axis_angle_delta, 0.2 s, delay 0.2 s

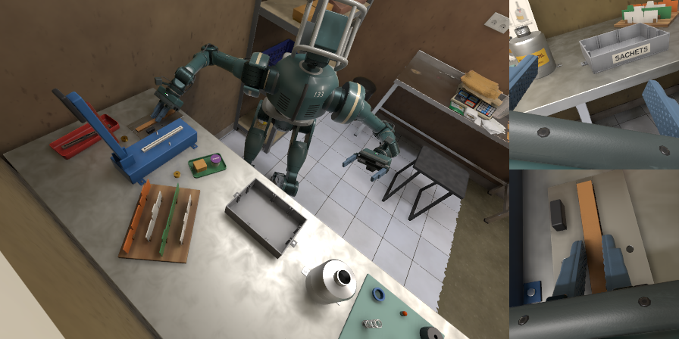R 317 -562 826, 68 -35 -64, -45 -89 0, 18. L 382 272 946, 75 -66 -6, -62 -66 -42, 110. Base. Camera 982 -134 1585, -59 3 -81, -21 96 19

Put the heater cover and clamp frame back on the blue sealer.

right position: 0.4 0.3 5.6; rotation: -0.62 -0.75 0.23 0.2; gripper: 1.3
left position: 0.0 0.0 0.0
base: 0.0 0.0 0.0
